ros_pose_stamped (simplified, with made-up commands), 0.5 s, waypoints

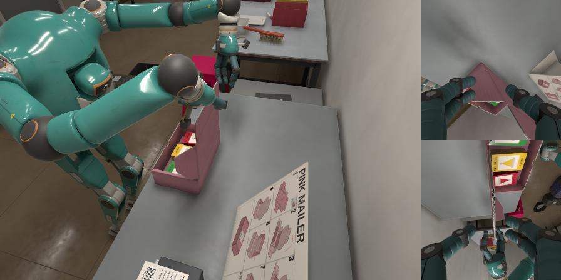R 586 -119 312, -1 66 -75, -100 4 5, 45, tips 0 -32 145, 12 30 147, -12 30 147. L 594 104 247, 7 -34 -94, 66 -69 30, 45, tips 0 31 145, 12 -31 146, -12 -31 146. Base. Camera 762 -645 726, -22 68 -70, 96 27 -3
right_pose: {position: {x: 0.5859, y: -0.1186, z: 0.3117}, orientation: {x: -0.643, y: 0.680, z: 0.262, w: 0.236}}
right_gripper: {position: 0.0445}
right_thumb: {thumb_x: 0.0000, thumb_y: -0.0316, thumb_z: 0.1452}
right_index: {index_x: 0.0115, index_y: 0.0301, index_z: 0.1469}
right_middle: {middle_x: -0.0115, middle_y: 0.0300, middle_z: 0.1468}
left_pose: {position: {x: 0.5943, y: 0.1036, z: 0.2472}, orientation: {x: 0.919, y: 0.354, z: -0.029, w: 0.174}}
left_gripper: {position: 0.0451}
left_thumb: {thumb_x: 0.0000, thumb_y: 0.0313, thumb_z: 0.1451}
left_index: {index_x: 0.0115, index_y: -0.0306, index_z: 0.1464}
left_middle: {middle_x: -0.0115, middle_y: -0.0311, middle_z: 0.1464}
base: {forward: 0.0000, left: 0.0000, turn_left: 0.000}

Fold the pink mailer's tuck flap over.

right_pose: {position: {x: 0.5825, y: -0.0987, z: 0.2879}, orientation: {x: -0.644, y: 0.678, z: 0.261, w: 0.239}}
right_gripper: {position: 0.0277}
right_thumb: {thumb_x: 0.0000, thumb_y: -0.0235, thumb_z: 0.1452}
right_index: {index_x: 0.0115, index_y: 0.0194, index_z: 0.1468}
right_middle: {middle_x: -0.0115, middle_y: 0.0208, middle_z: 0.1468}
left_pose: {position: {x: 0.5943, y: 0.1033, z: 0.2478}, orientation: {x: 0.919, y: 0.354, z: -0.029, w: 0.174}}
left_gripper: {position: 0.0436}
left_thumb: {thumb_x: 0.0000, thumb_y: 0.0307, thumb_z: 0.1458}
left_index: {index_x: 0.0115, index_y: -0.0298, index_z: 0.1471}
left_middle: {middle_x: -0.0115, middle_y: -0.0303, middle_z: 0.1471}
